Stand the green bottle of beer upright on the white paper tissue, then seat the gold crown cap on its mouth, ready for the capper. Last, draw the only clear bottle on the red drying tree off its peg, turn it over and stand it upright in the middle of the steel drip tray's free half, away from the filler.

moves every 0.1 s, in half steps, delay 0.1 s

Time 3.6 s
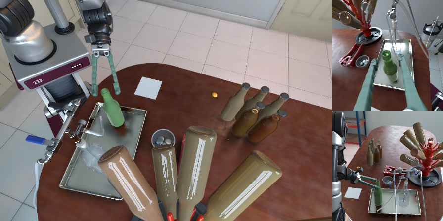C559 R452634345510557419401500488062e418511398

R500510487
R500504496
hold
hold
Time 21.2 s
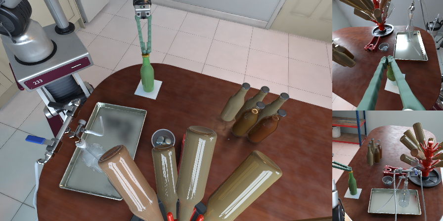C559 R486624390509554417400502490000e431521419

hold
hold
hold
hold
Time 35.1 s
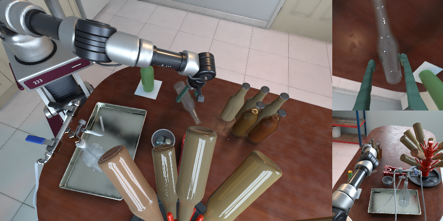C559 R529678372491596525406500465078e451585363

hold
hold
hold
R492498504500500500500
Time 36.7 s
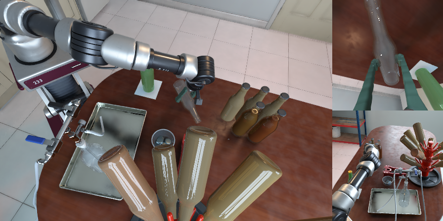C559 R526675370491596526406500467060e449584359

R459456467469504491500e465438468
R445462458464506489500e460416481
R436462455458506486500e460404498
R428460452452506486500e462402516
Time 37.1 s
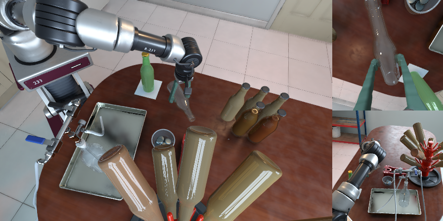C559 R516665361501600498404501471060e437556354

R424458452449506487500e470410534
R421458453451506488500
R418458456450506490500
R410460460450506490500
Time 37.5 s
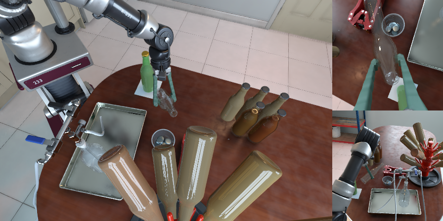C559 R501657352510593466404501473060e430537363

R406464465450506490500e497466552
R399470467449506489500e509486540
R394478469448506491500e524508528
R393488473448506491500
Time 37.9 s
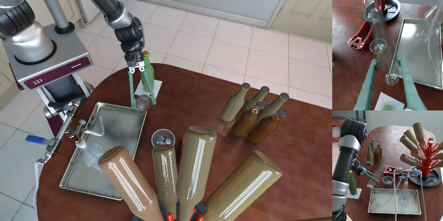C559 R481650344517573434403501476060e427524378

R394498475450506492500
R401506478452504491500
R413510480456504492500
R435510486464504493500
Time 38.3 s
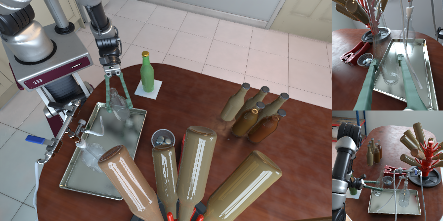C559 R457650338521541411403500478060e442538384

R460508493476504495500
R477504498487504500500
R489502500496502500500
R497500503
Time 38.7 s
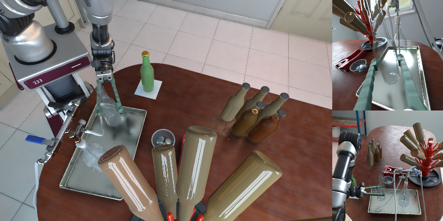C559 R452652337520530407402500479060e448547385

hold
hold
R499504504
R499512504
R497524501
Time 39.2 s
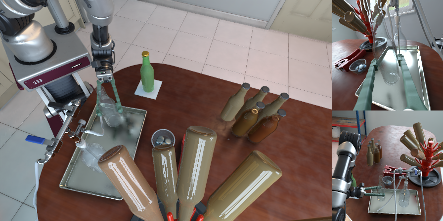C559 R452653337520530407402500479060e449549385

R497534501
R497536503
R497530503
R497520501
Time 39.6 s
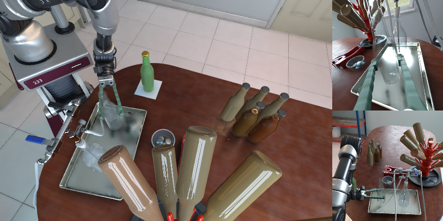C559 R452660337520530407402500479060e452556385

R497512501500500500519
R499504504
hold
hold
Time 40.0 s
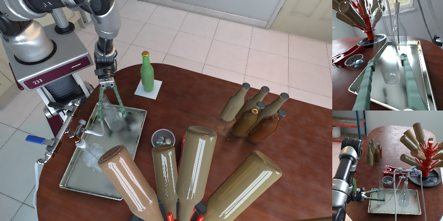C559 R452662337520530407402500479080e454559384

hold
R496496509
R494488521
R490478539e494484500
R485468556
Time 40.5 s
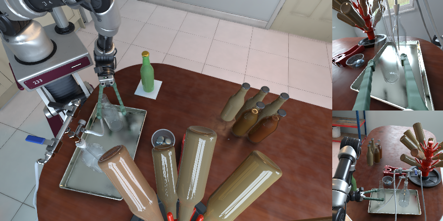C559 R451660341520530407402500479080e453557387

R484462566
R485460569
R486468555
R490480537
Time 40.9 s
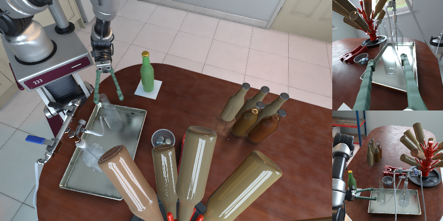C559 R448653353520531407402500479080e453552394

R494488521
hold
R497498503
hold
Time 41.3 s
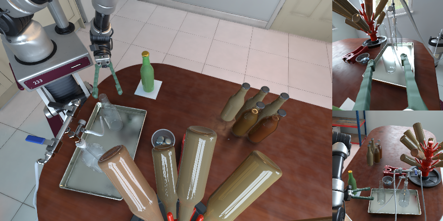C559 R447651357520530407402500479080e452550398

R499500504
hold
hold
hold
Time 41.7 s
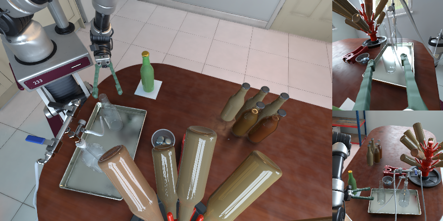C559 R447651357520530407402500479080e453550399

hold
hold
hold
hold
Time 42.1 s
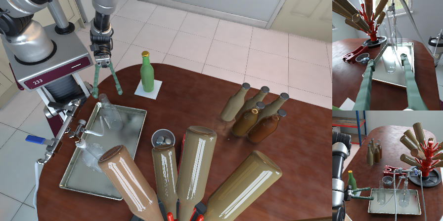C559 R447651357520530407402500479080e453550399

done
